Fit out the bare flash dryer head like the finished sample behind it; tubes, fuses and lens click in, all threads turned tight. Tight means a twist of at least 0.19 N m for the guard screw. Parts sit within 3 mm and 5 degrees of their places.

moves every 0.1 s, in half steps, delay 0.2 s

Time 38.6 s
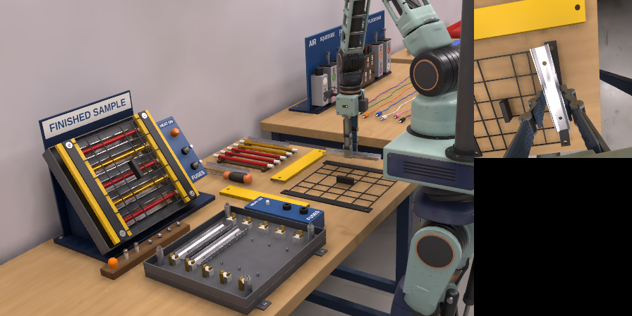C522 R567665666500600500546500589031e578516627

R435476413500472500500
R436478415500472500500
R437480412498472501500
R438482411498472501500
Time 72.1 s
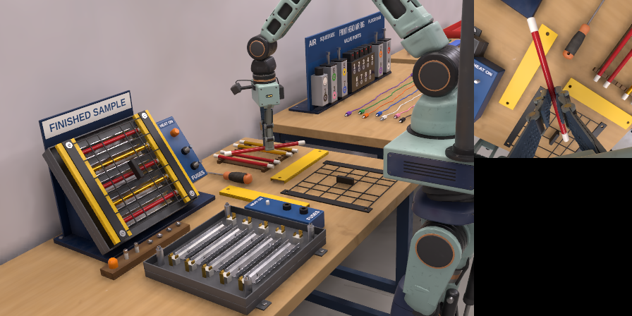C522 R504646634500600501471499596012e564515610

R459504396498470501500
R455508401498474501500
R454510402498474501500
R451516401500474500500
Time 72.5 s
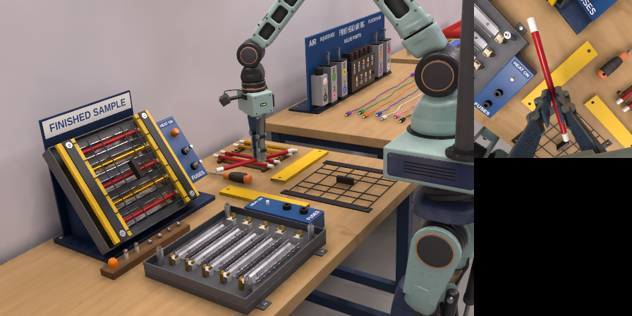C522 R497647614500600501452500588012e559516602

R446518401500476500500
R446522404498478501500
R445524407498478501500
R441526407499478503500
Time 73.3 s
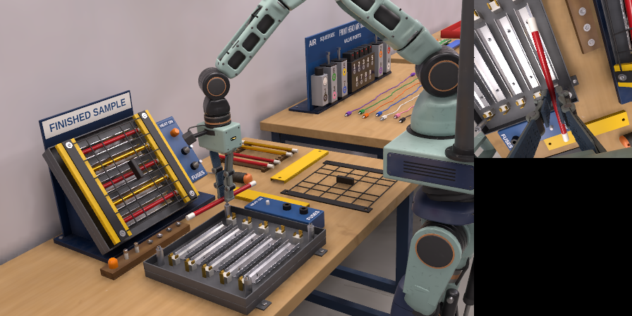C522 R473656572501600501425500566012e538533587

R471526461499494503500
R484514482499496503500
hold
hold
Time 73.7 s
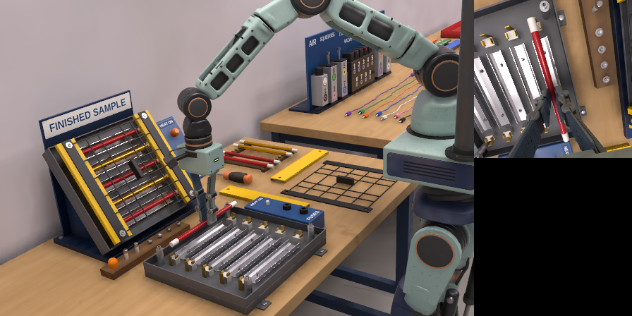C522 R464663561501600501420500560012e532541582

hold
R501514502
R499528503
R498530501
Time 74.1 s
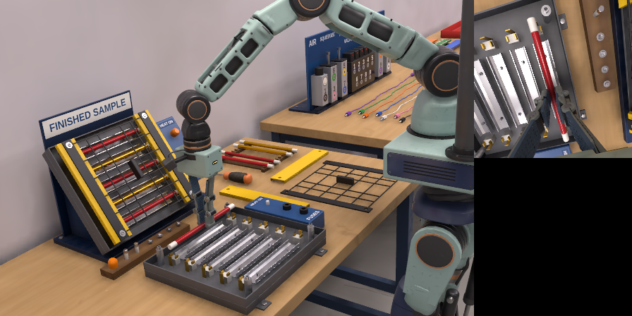C522 R464663561500600500419500559012e532541582

R500520500
R502518499
R500518500
R500516500
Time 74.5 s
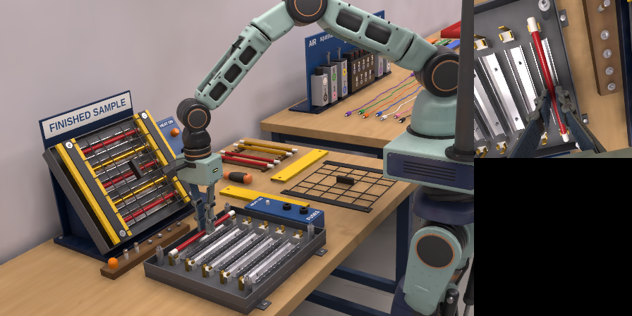C522 R464669561500600501419500559012e530544582

R500524500
hold
hold
R500510500
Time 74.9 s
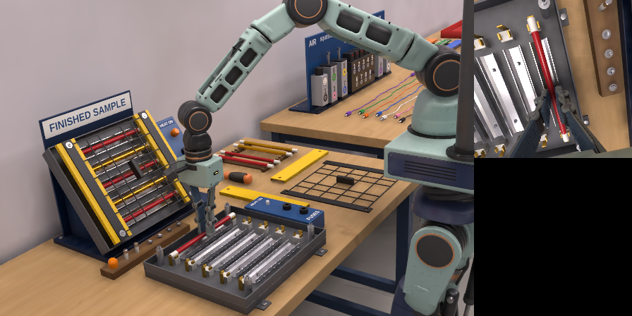C522 R464669561499600501419499559012e530545581

R500500500
R500496500
hold
hold
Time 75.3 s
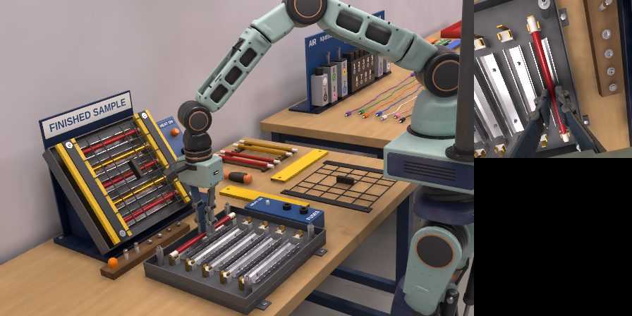C522 R464669561500600501419499559012e530544582

R500496500499500498510
R500496500499500498508
hold
hold
R501490502
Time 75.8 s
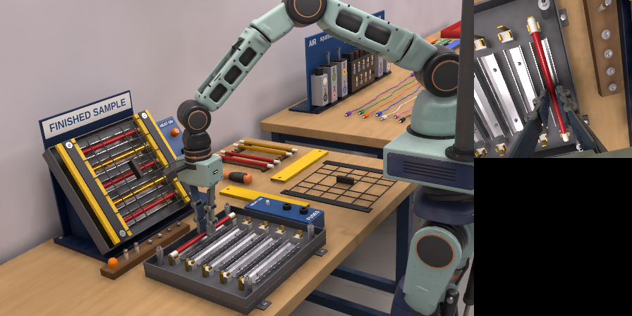C522 R464669561500600500419500559020e530544582

R502470503
R512458523500506500500
R525458555502514499500
R533462583500518500504e535450530
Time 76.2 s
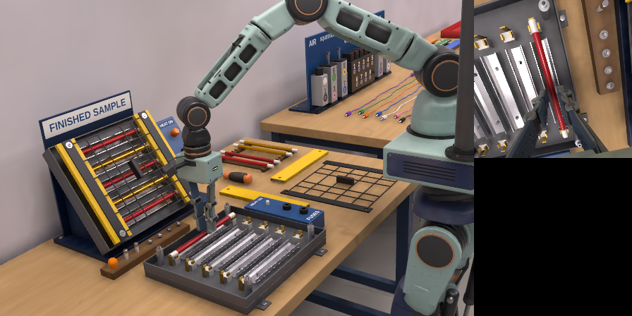C522 R464664562500600500420500560020e533540583

R535468596500522500500e537454538
R536474597500526500500e535462542
R536478600499528498500
R533482599499528498500
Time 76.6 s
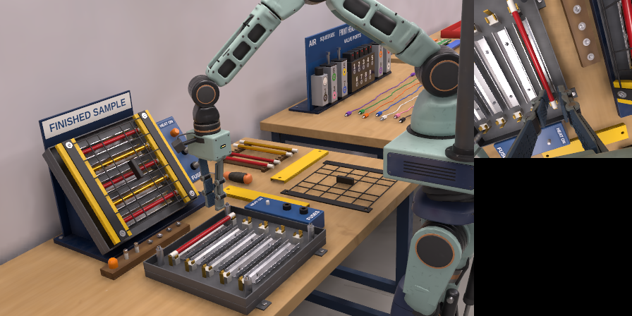C522 R471656580500600500430499571024e541530591

R531488603502532499500
R529492604502534499500
R528494603500534500500
R529498604499534498500
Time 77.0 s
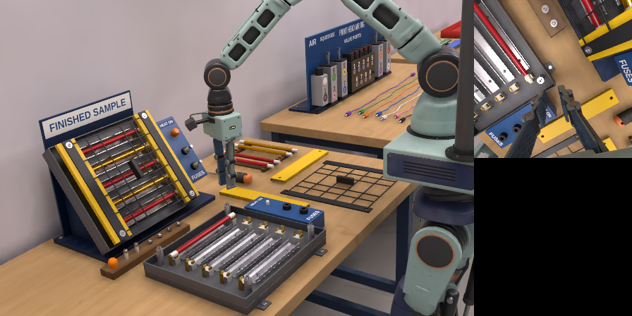C522 R478653602500600500448500585024e547525600

R526500606500536500500
R523504606502536499500
R524508607502538499500
R523512606500538500500
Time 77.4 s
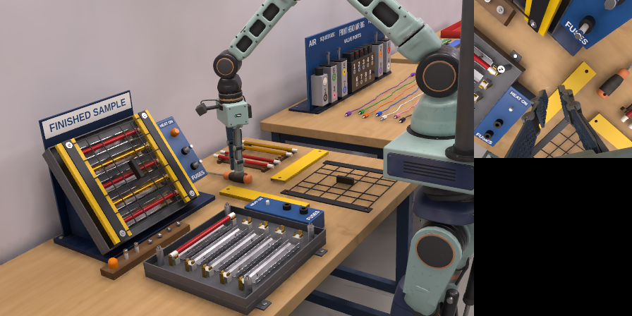C522 R484652625500600500472500596024e550525609

R522512604500536500500
R523514603500536500500
R522516604500536500500
R520518605502534499500
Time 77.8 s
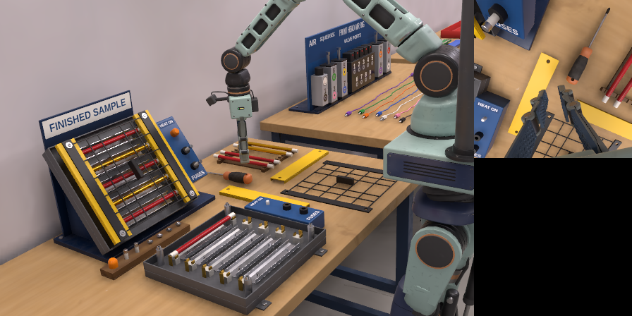C522 R490655648500600500500500600024e551530618

R522518604503534501500
R522518601501532502500
R523518603501532502500
R526518606500530500500
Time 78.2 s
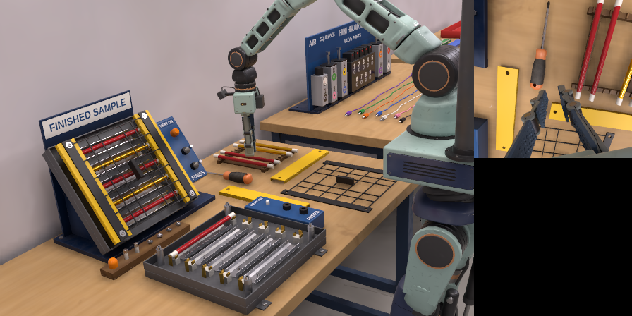C522 R494659670500600500526500597024e551537628

R526518604500526500500
R527514605503524501500
R530512602503522501500
R531508600501518502500
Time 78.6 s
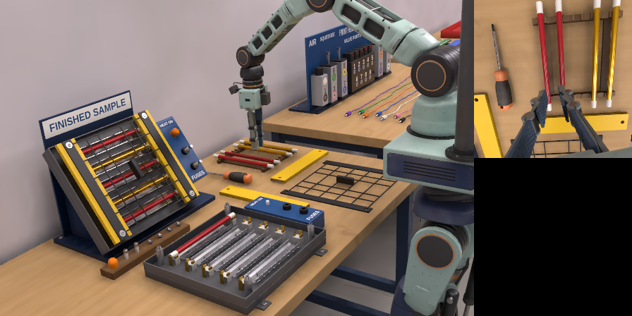C522 R500663693500600499546500589024e552548640

R536506600501514502500
R534504589503510501500
R525506560
R514504534502502499500
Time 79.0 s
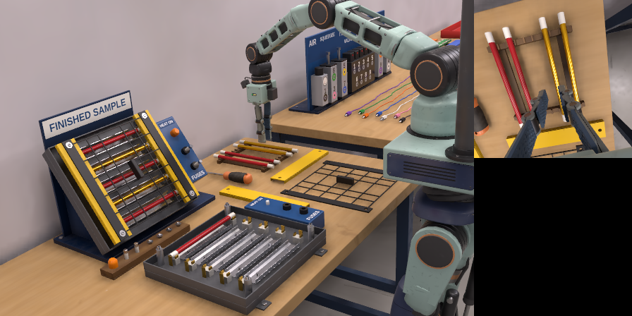C522 R508664715500600499557500582024e556561650

R506502513
hold
hold
hold
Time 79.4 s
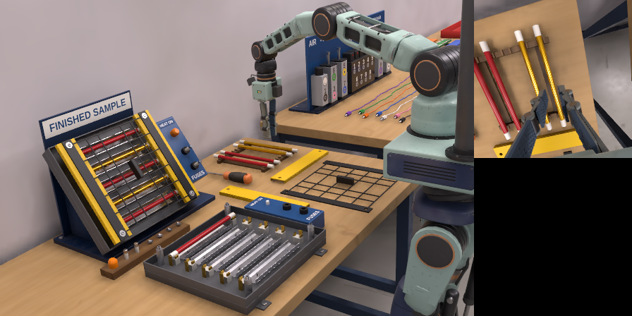C522 R510665721500600500558500581024e557565653

R497518499
R497536499
R499542498498500501500
R500536500
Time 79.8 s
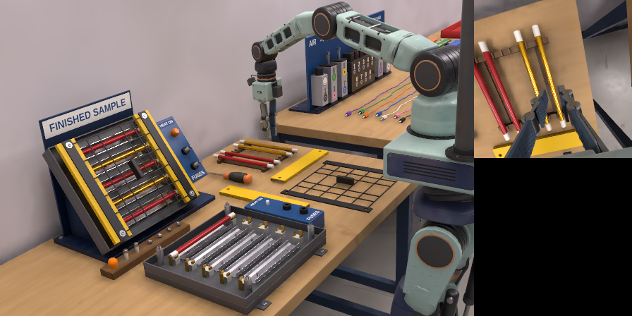C522 R510667721500600500558500581024e556567653

R501528502
R498518501
hold
R500502500
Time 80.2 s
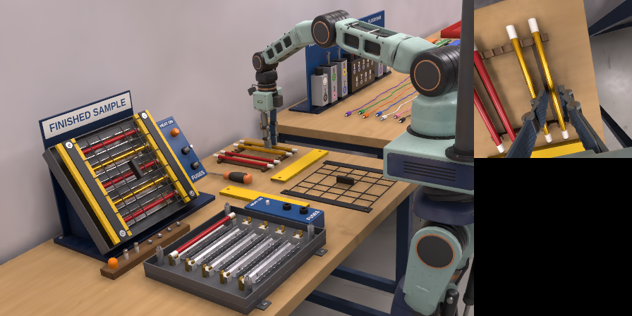C522 R510675721500600500558500581024e556571654

R500500500500500500476
hold
hold
hold
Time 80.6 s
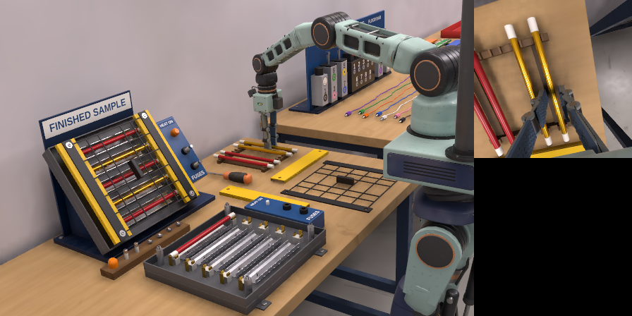C522 R510675721500600500558500581019e556572654

hold
hold
hold
hold
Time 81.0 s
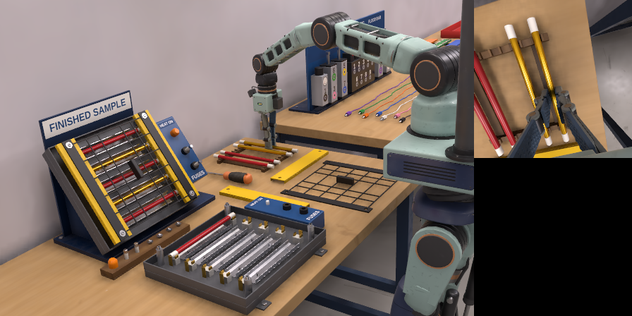C522 R510675721500600500558500581012e556572654

R501480494500498500500
R504460483500494500500
R508450453500484500500
R515458421500474500500
R513464403500468500500
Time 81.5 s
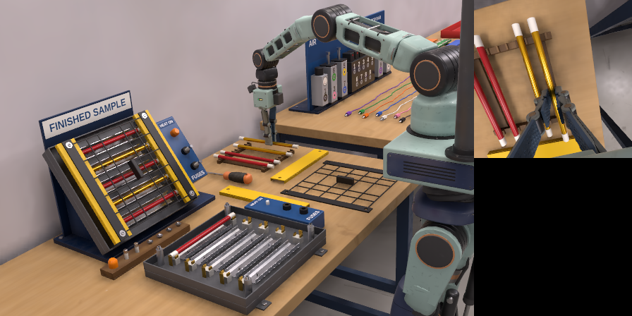C522 R511669716500600500553500585012e557561651

R510468395499468498500
R509472396498468497500
R505474398499468498500
R500476394499468498500
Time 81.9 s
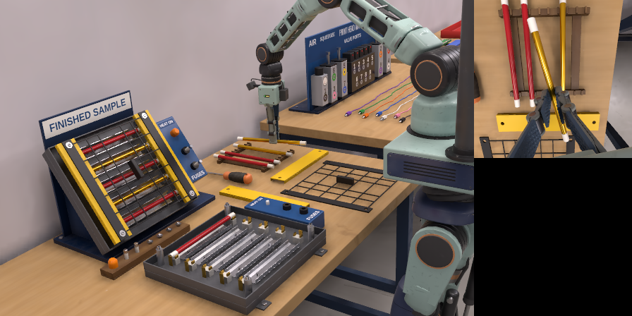C522 R513661695499600501532499595012e559539640

R499476395497468499500
R494478395497468499500
R493478396499470498500
R489480394499470498500
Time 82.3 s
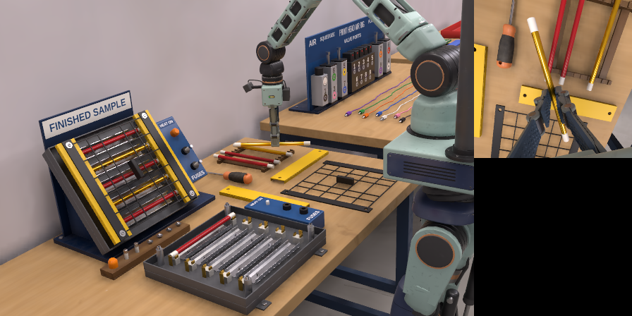C522 R513656672499600500508500600012e562526629

R485482396499470498500
R482484398497472499500
R479484398499472498500
R478486399499472498500
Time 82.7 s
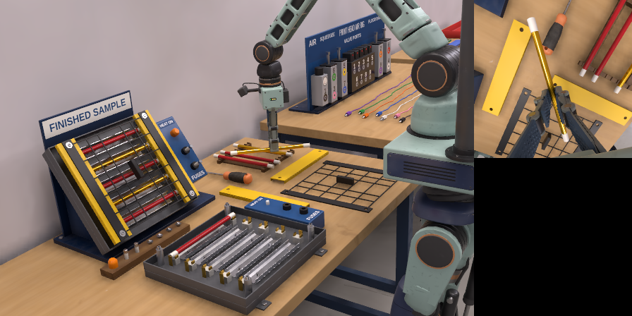C522 R510652649500600500485500599012e564519618

R474490396499472498500
R471492396497474499500
R471494396498476501500
R469496400500474500500
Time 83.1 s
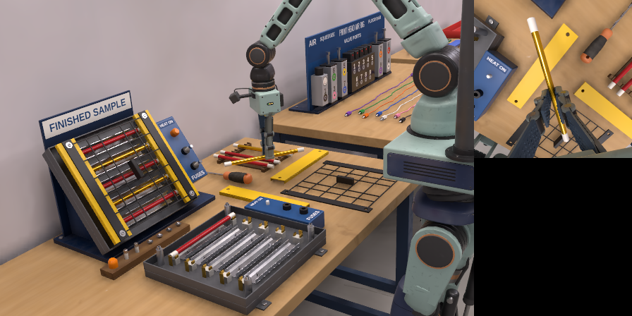C522 R504649627501600500466500594012e562516609

R466500403500476500500
R462504401497476499500
R461504399498476501500e471510461
R461508402498478501500
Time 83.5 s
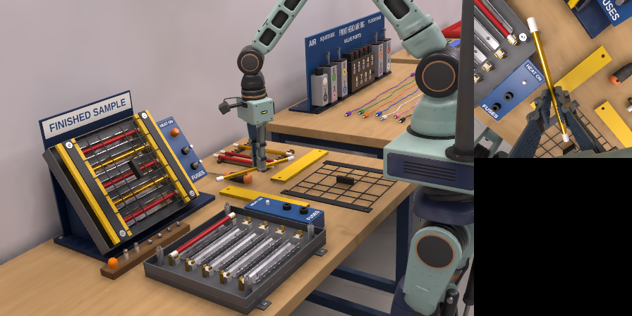C522 R497649605501600500448500586012e558516601

R458512401498478501500
R460516405500478500500
R458518406500478500500
R457522404498480501500
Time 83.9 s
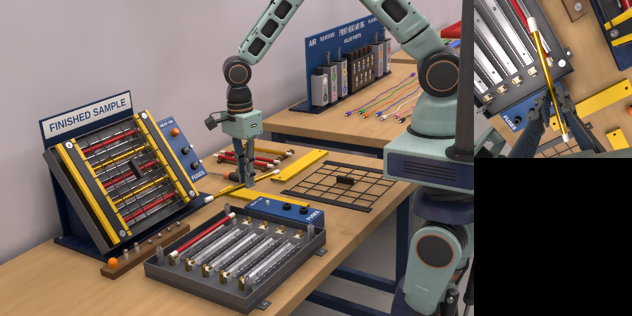C522 R487652581501600500433501574012e550520592

R458526409498482501500
R459530410499480503500
R458534413499482503500
R469532439500488500500
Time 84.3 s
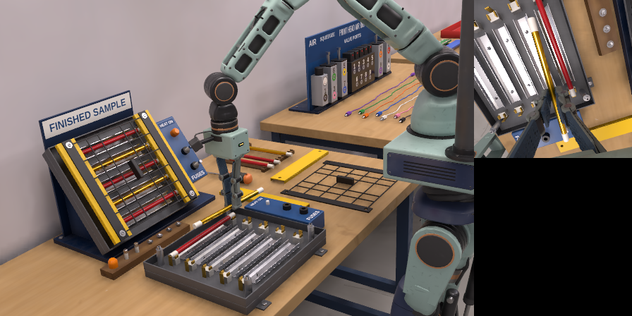C522 R478657563501600500424501565012e541529584

R481528462500492500500
R492516484
hold
R501498502498500501500
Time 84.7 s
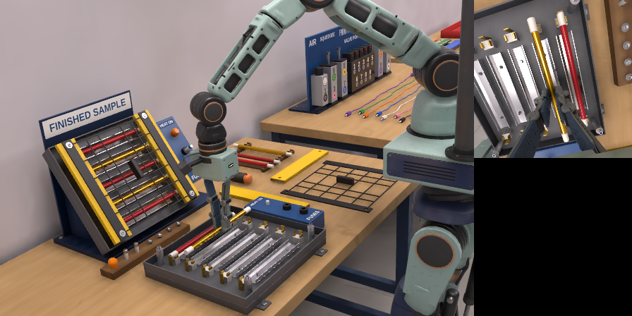C522 R474663553501600500420501559012e536536578

hold
R501502502
R500514500
R499526503
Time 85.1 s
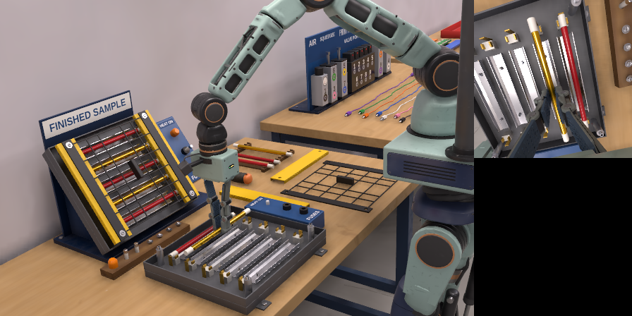C522 R474663553501600500420501559012e536536579

R498526501
R500518500
R500516500
R500518500
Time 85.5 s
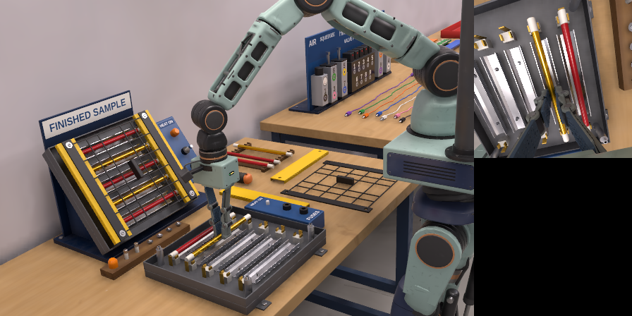C522 R474668554501600500420501559012e534539578

R500518500
R500524500
hold
hold
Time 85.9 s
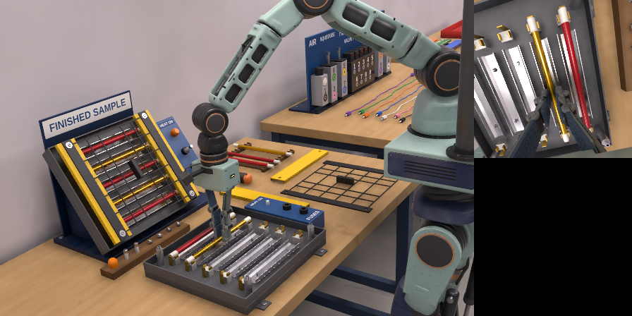C522 R474669553501600500420501559012e533540578

R500510500
R500498500
R500496500
hold
hold
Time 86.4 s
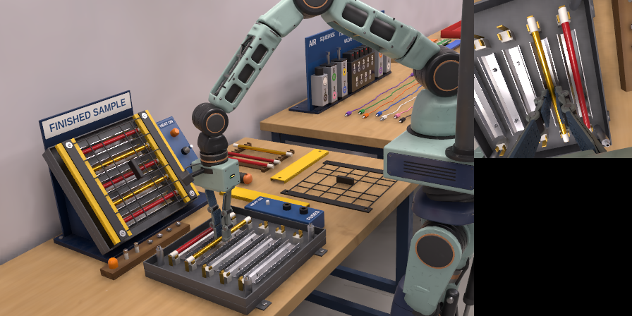C522 R474669553501600500420501559012e534539578

R500496500500500500510
R500496500500500500508
hold
hold
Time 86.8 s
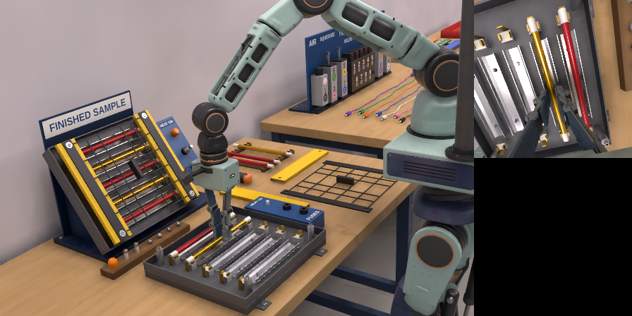C522 R474669554501600500419500559020e534539578

R501490502
R500470504
R505458527500508500500
R510458562500522500500
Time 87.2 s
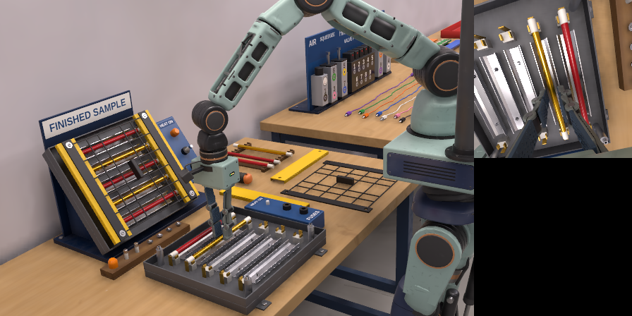C522 R474666554501600500420501559020e535537579

R512464591500530500504
R514472602500532500500
R514478607500536500500
R512480608499536498500
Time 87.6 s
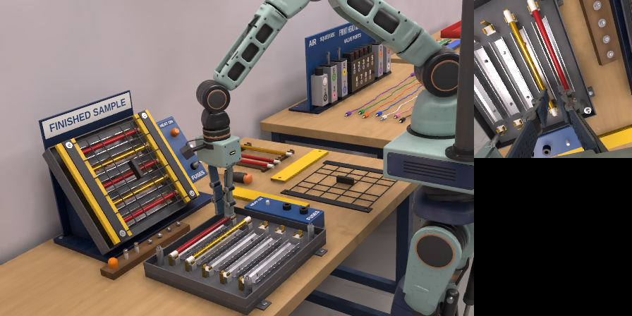C522 R476658571500600500433500574024e541529587

R512484608499536498500
R512490610502536499500
R511492606502536499500
R509496607500536500500
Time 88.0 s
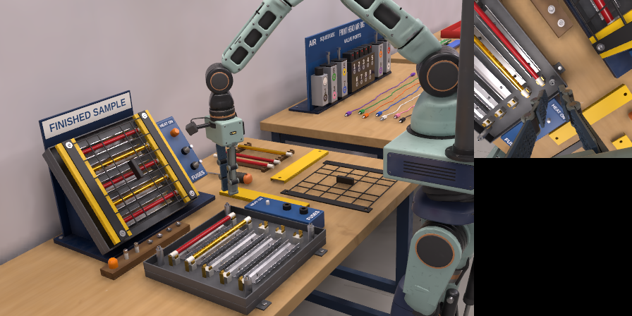C522 R479654595500600499456501590024e545526596

R510500611500536500500
R511504609500536500500
R511506606502536499500
R512506610503536501500
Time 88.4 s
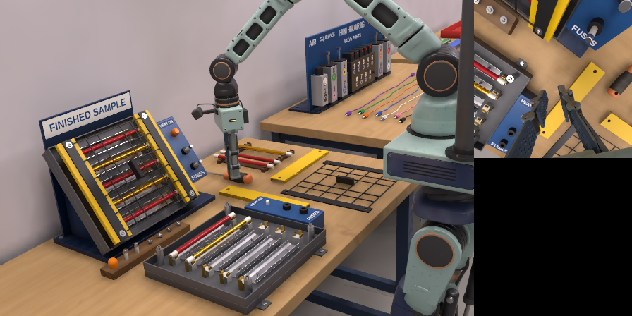C522 R481654618500600499481501598024e547526605

R512510608500534500500
R512512608500532500500
R512514608501532502500
R514516607503532501500
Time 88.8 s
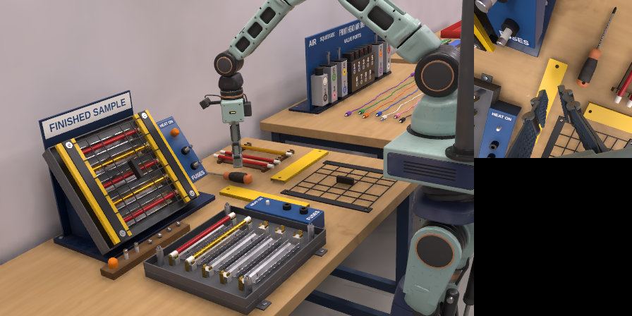C522 R484656642500600499508501600024e547531615

R515516608502532499500
R515516608500532500500
R516516605501530502500
R517516607501530502500
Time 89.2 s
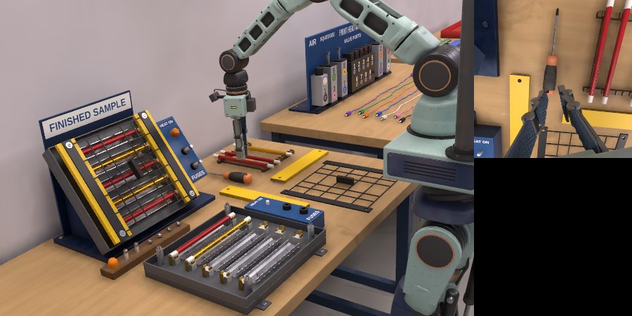C522 R487659665500600499531501595024e547538625

R518518606502528499500
R519518603502526499500
R518516590501524502500
R514514564501516502500
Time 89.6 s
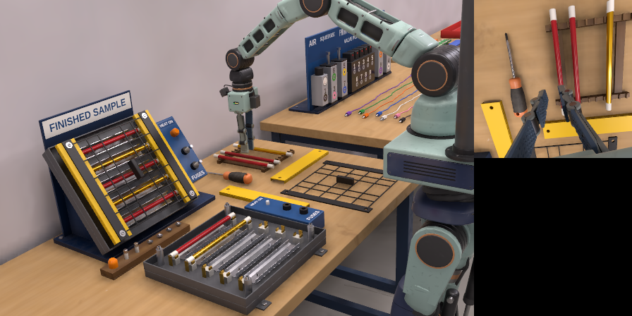C522 R491663689501600499551500586024e547550636

R509510537503510501500
hold
R499500503
hold
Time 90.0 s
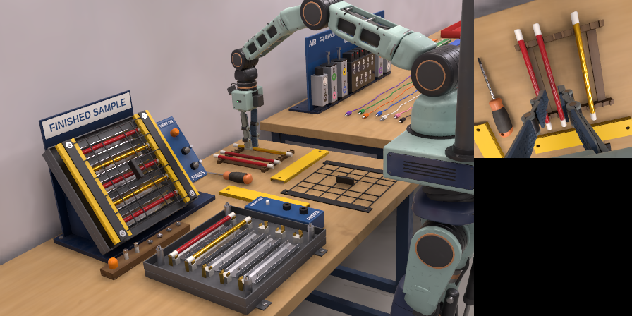C522 R494665698500600500558500581024e548556641

hold
R497516499
R497532499
R498542501
R500538500
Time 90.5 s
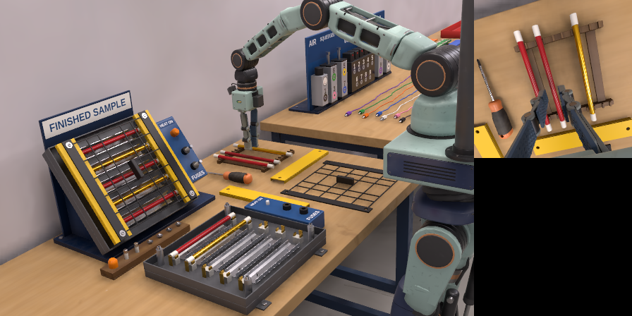C522 R493669698500600500558500581024e547558641

R500528500
R500516500
R500508500
hold
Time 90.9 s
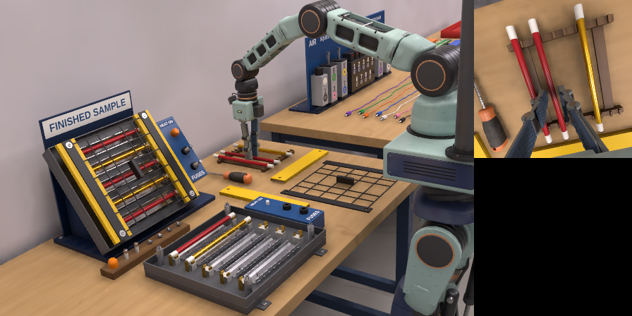C522 R493675698500600500558500581024e547561642

hold
R500500500500500500476
hold
hold
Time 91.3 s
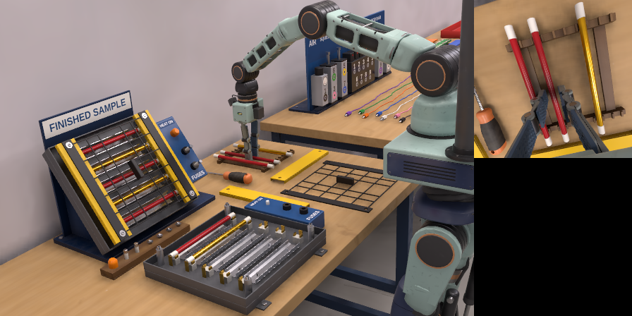C522 R493675698500600500558500581024e547562642

hold
hold
hold
hold
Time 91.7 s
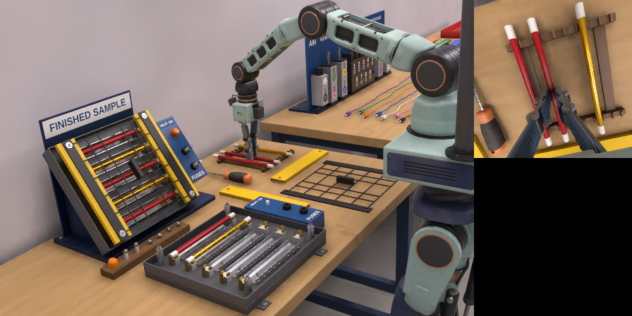C522 R493675698500600500558500581012e547562642

hold
R503480493500498500500
R509458480500496500500
R520448452500492500500
R531452425499486498500
